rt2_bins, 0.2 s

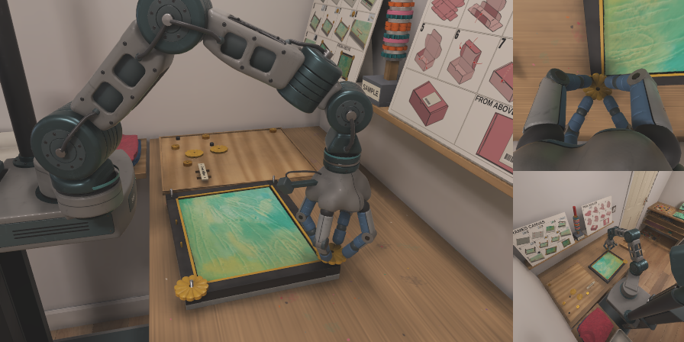R 538 -282 72, 0 0 -100, 71 71 0, 36, tips 0 -29 156, 28 0 156, 0 27 156, -28 0 156. Base. Camera 256 -844 520, 21 87 -44, 97 -23 1

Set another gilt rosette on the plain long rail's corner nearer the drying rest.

0 128 128 120 128 128 128 221 128 128 128 128 128 128 128 128 128 128 128 128 128 128 128
